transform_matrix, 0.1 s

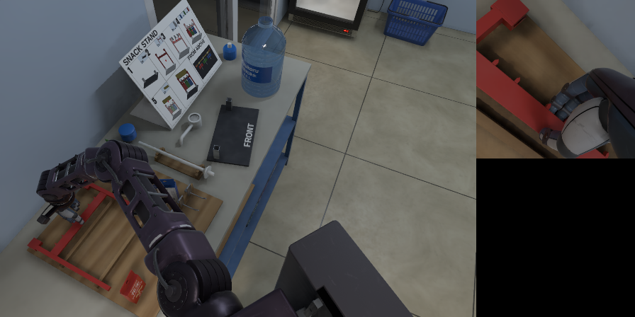R 286 -606 36, -26 37 -89, 50 -73 -46, 12, tips 13 29 103, 19 54 105, 5 54 105, -8 34 52, -18 34 47. Base. Camera 78 -14 962, -28 -50 -82, -87 49 0
matrix: 0.823 0.504 -0.261 0.286 0.568 -0.733 0.374 -0.606 -0.003 -0.457 -0.890 0.036; gripper: 0.012; thumb: 0.013 0.029 0.103; index: 0.019 0.054 0.105; middle: 0.005 0.054 0.105; ring: -0.008 0.034 0.052; little: -0.018 0.034 0.047
base: 0.000 0.000 0.000

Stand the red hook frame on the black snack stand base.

matrix: 0.823 0.506 -0.259 0.286 0.568 -0.735 0.370 -0.605 -0.003 -0.452 -0.892 0.054; gripper: 0.000; thumb: 0.016 0.049 0.094; index: 0.018 0.041 0.101; middle: 0.005 0.041 0.099; ring: -0.008 0.034 0.050; little: -0.018 0.034 0.045
